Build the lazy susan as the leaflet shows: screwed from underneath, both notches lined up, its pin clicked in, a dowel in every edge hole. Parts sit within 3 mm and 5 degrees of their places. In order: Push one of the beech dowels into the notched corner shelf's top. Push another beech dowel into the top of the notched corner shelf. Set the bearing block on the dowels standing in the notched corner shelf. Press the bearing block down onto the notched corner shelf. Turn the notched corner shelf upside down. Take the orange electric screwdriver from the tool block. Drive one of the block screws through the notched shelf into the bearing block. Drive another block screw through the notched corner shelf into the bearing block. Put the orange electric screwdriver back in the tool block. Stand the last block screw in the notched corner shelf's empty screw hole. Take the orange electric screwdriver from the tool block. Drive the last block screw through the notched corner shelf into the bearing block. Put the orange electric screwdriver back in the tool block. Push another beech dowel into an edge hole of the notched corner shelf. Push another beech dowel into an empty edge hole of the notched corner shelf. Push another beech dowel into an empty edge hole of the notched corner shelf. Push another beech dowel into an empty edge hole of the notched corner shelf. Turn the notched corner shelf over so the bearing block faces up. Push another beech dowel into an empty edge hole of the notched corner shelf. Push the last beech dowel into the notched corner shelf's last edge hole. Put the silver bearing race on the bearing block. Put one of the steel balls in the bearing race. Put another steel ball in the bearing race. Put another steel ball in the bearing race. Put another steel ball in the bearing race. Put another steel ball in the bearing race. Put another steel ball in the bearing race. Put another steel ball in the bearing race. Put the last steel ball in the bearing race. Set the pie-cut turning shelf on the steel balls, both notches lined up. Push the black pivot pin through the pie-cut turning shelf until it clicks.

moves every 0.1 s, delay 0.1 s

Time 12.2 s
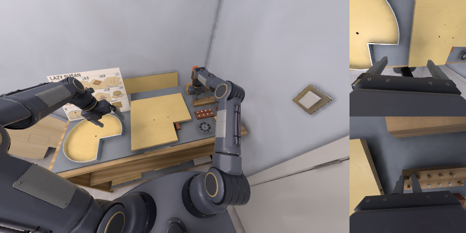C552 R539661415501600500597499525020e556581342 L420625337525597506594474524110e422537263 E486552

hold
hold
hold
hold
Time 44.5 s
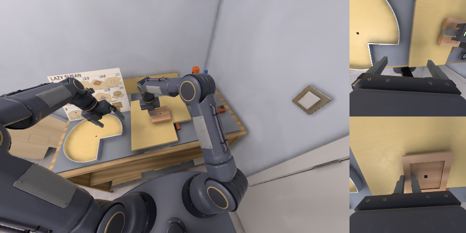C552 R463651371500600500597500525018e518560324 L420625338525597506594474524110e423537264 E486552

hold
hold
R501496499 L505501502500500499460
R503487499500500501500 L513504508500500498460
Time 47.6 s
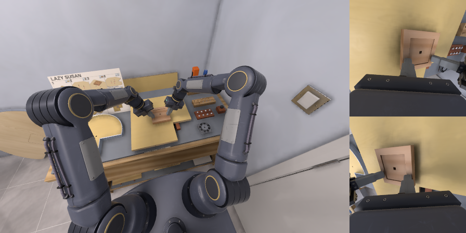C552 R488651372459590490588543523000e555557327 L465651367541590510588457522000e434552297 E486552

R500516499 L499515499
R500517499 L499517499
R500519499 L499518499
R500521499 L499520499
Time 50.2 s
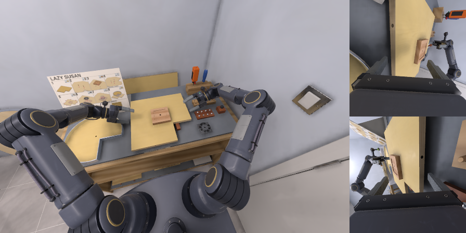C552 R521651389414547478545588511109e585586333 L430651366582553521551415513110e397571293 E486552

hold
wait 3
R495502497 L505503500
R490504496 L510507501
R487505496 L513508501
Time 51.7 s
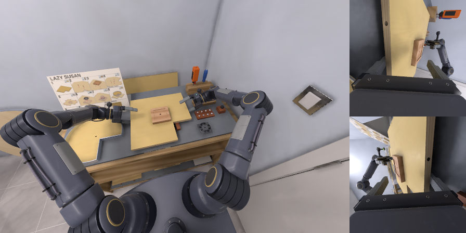C552 R514650386410538477537593509110e585589334 L436649367588542523540409511110e396574294 E486552

R504477501497500517500 L494478498505500483500
R505477500496500517500 L494478498505500482500
R505478500496500516500 L495479497505500483500
R504480500497500514500 L495482497504500485500
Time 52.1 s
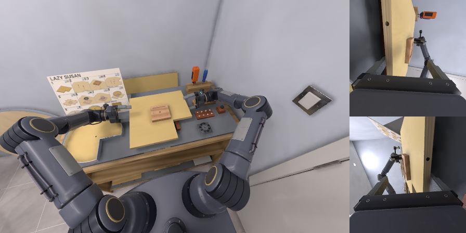C552 R517642387404516476516599503110e589595333 L433642366595517525517401505110e390581292 E486552

R503484499498500511500 L496485498503501489500
R501489499499499507500 L498490499502501493500
hold
R499496498500500502500
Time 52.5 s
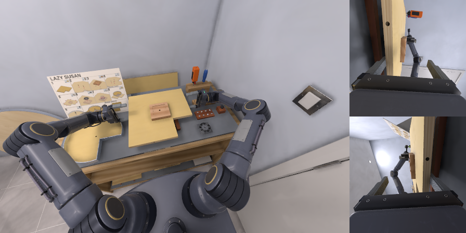C552 R518637388403501475501600500110e590600334 L431637365597501524501400501110e387586292 E486552

hold
hold
R498495499500500501460 L502496499501500499460
R499496499500500501460 L502496499501500499460
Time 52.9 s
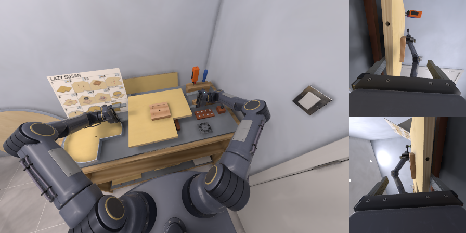C552 R519637388403501476501600500110e591600334 L431637365597501524501400501110e387586292 E486552

R499496498500500501460 L502496498501500499460
R498496498500500501460
R498495498500500501460 L501497499500500499500
R498496498500500502460 L501497499500500499460
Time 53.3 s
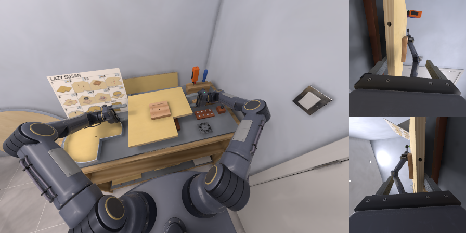C552 R519637388403501476501600500073e590600334 L431637365597501525501400500096e386586292 E486552

R499496498500499502460 L501497499500500499460
R499496498500499501460 L502496499501500499460
R498495498500500501470 L502496499501500499460
R498496498 L501497499500500499462
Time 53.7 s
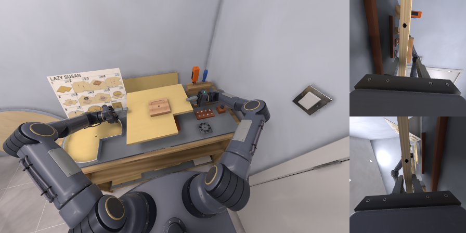C552 R519637388403501475501600500018e590600334 L431637365597500525500400500038e386586292 E486552

hold
hold
hold
L502496498
hold
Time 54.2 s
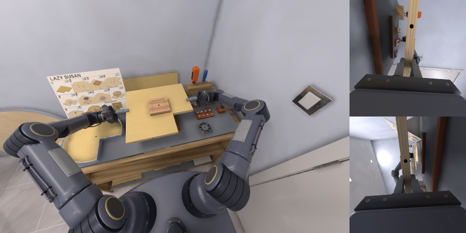C552 R519637388403500475500600499018e590600334 L430637365597500525500400501018e386586292 E486552

hold
hold
R498485498495500499500 L502485499496500498500
R499473498490500498500 L502473499490500497500
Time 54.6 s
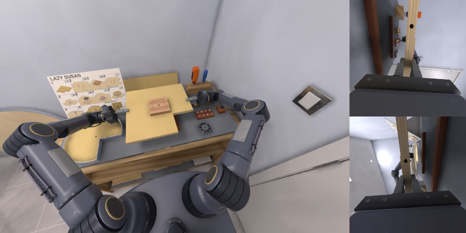C552 R519637388403500475500600499018e590600334 L430637365597500525500400501018e386586291 E486552

R499466497486500497500 L502466498487500496500
R499466497484500496500 L502467498484500495500
R498463498480500495500 L502463499481500494500
R499462498478500495500 L502461499478500494500
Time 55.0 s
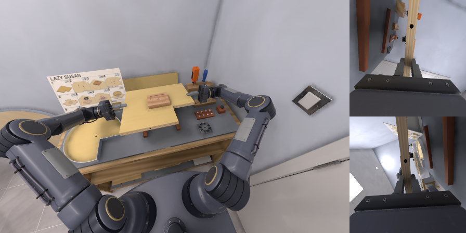C552 R519624387403500475507597476018e590592332 L431625365597500525494403524018e388578289 E486552

R499462497475500494500 L502461498476500493500
R499464497474500494500 L502464498474500492500
R498464497471500493500 L502464498471500492500
R499467497470500493500 L502466498470500491500
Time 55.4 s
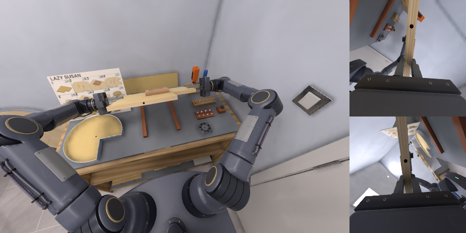C552 R519610387403500475515578440018e588583329 L431610365597501525485422560018e392570286 E486552

R499470497469500492500 L502470498469500491500
R499473497467500492500 L502473498468500491500
R499478497466500492500 L502478498466500490500e509491500
R499483497466500492500 L502483497466500490500e509493501
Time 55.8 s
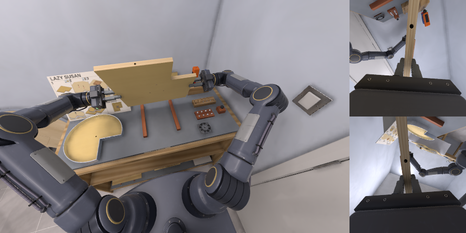C552 R519600387403500475523538410018e585575327 L431600364597501525478462590018e395563283 E486552

R499489497466500492500 L502489498466500490500
R499494497465500492500 L502494498466500490500
R499500497465500492500 L502500498466500490500
R499506496465500492500 L502505498466499490500
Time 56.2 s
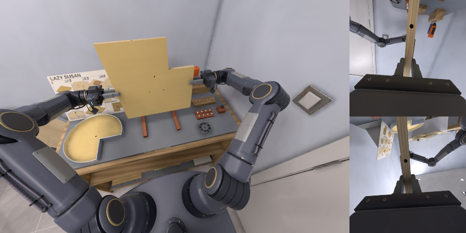C552 R519597386403500475524483404018e583572326 L431597364597501524476517596018e398561283 E486552

R499512496466500492500 L502511498466499491500
R499517497466500492500 L502516498466499491500
R499521497467500492500 L502521498467499491500
R499524497468500492500 L502524498468499491500
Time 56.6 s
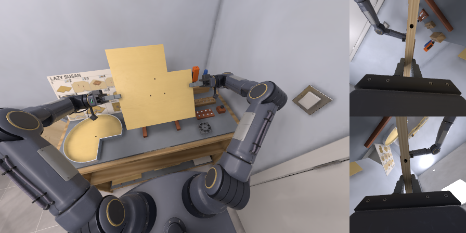C552 R520604386403500476519435426018e582572327 L431604363597501524481564574018e398562285 E486552

R499527497470500493500 L502528498470499492500
R498529497472500493500 L502529498472499492500
R498530497474500494500 L502530498474499493500
R498530497476500494500 L502529499476499493500
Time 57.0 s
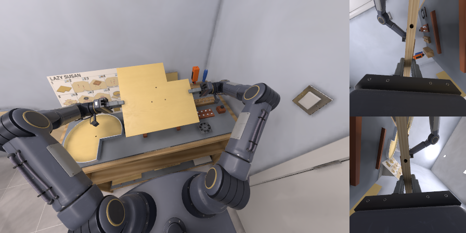C552 R520617385403500475509408462018e581577331 L432618362597500524490592538018e397567290 E486552

R499528497479500495500 L502528499479499494500
R498527497482500496500 L502527499482499495500
R498526497485500497500 L502526499486499496500
R498523498488500497500 L502524499488499497500
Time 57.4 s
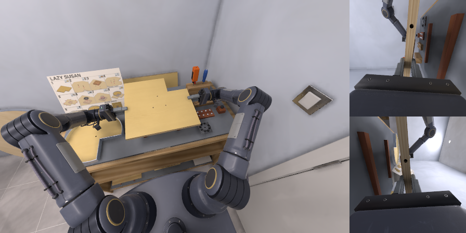C552 R520631385403500476502400492018e580583335 L432631362597500524498600508018e396575295 E486552

R498513498493500499500 L502513499493499498500
hold
hold
hold
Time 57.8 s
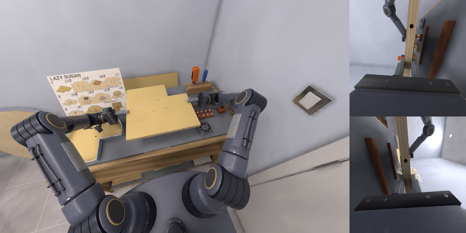C552 R520637384403500476500400500018e579588337 L432636362597501524500600499018e396579297 E486552

R498498498500500500540 L501499500501499499540
R498498498500500500540 L501499500501499499540
R498497498500500500540 L501497500500499500540
R498496498500500501540 L502496500500499500540
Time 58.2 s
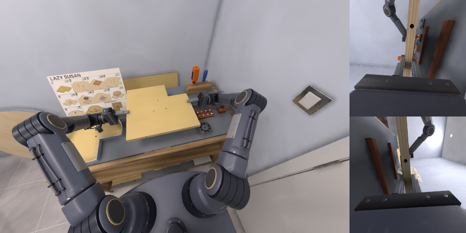C552 R520637384403501476499400500018e579588337 L432637362597500524500600500029e395580297 E486552

R498494498500499502540 L502497499501500500540
R499495499500499502540 L501496499501500499540e503501503
R499495499500500502540 L501496499501500499531
R499496498500500502540 L501496498
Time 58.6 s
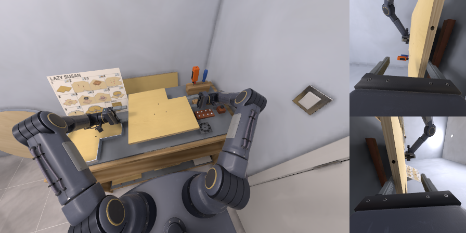C552 R520637385403501475499400500080e579588337 L432637362597501525499600500109e396579297 E486552

hold
hold
L501497499500500499500
R497500498500500498500 L503500500499500503500
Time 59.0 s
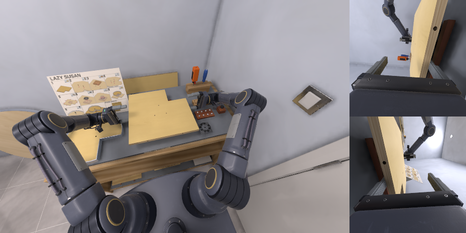C552 R520637384403501475499400500110e579588337 L432637362597501525499600500110e396579298 E486552

R495505498502500493500 L505505500498500508500
R493510497503500489500 L507509500497500512500
R492513497504500487500 L508512500497500515500
R492515496504500485500 L508513501496500517500
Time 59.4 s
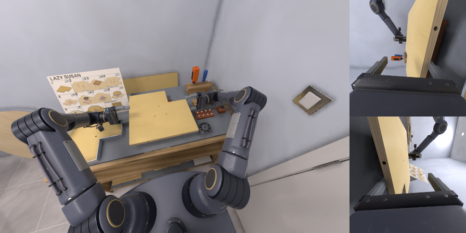C552 R518641384404514475487401497110e577585336 L434641363596516524485599496110e399576298 E486552

R492515497504500484500 L508512501496500517500
R493514496504500486500 L508513500496500517500
R494513497503500488500 L507513500496500517500
R496512497502500490500 L506513500496500514500
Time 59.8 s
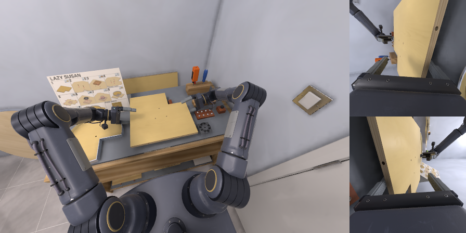C552 R515649383410536477465407491110e572578335 L437648363588542522459591489110e406569298 E486552

R496511498502500492500 L504513501497500511500
R500507499502500495500 L502511500498500509500
R505501500501500497500 L499507499499500507500
R511498501 L494501497499500504500
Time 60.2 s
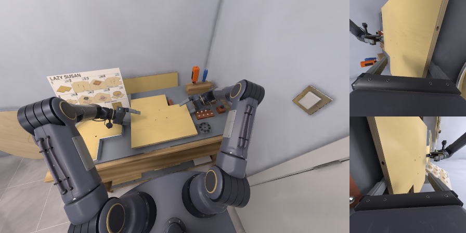C552 R514653383414546478456411489110e569576335 L438654364580557520445582486110e412566300 E486552

R514498502 L487497496
R514496503 L484494495
R514493502 L484491495
R511493501 L489492496
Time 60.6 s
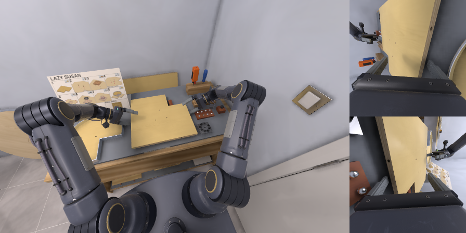C552 R520652385414547478455412489110e570576335 L433652363579558520444581485110e412565299 E486552

L495496497
hold
hold
hold
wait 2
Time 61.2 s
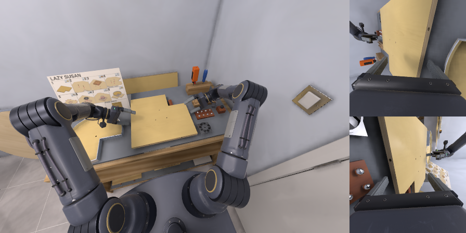C552 R522650385414547478455412489110e571576335 L431651362579558520443581485110e411564298 E486552

R502485500 L497484499
R505471500502499500500e504488492 L494469497502501501460
R506461497507496501500 L494461492508506504460
R505462493513493503460 L498463488515512508460
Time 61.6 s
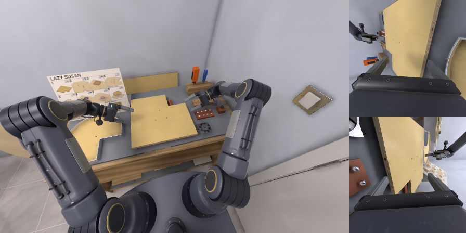C552 R523643385414547478455412486110e572573333 L430643361578559520442581488110e411561295 E486552

R501473488522488505460 L502472485521519512500
R498485483530483507460 L505481482526524515460
R496491481534481508500 L506486480528527515460
R495492480533482508500 L506488480527528515460
